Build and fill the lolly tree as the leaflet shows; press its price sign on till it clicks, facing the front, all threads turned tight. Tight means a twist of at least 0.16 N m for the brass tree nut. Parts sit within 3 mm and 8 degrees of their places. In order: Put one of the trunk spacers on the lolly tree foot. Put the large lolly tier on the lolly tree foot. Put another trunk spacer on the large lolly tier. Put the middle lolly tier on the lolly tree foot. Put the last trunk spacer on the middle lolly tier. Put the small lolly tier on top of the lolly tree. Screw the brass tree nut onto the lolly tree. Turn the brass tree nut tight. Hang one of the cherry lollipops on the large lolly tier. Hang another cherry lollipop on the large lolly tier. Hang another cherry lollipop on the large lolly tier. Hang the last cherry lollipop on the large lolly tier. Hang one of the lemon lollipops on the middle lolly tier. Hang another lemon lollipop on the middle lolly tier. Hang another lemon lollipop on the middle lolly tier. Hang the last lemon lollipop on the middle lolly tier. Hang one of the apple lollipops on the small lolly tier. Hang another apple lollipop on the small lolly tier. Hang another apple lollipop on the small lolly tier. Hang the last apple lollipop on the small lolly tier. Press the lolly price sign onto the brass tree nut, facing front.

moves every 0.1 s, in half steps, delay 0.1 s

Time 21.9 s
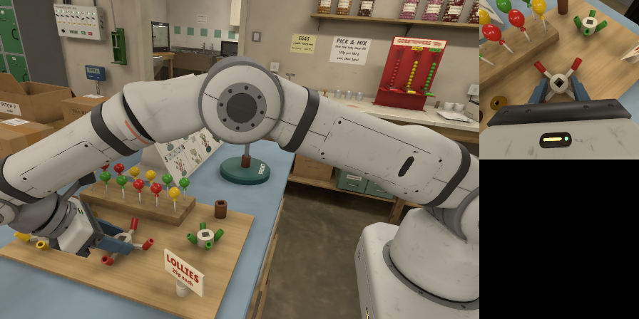C524 R450599359555571544562500422048e501518337

R502500501500500500460
R502500501500500500460
R500498500500500500460
R500500500500500500462
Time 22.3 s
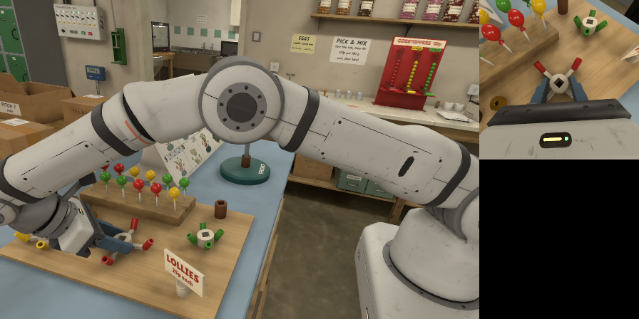C524 R450599359555571544562500422036e501518337

hold
hold
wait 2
R500490500
R500478500
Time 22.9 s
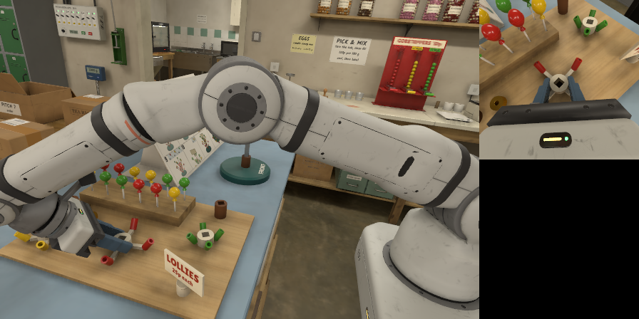C524 R450599359555571544562500422035e501518337

R502454505
R508436512
R514420525
R522418538
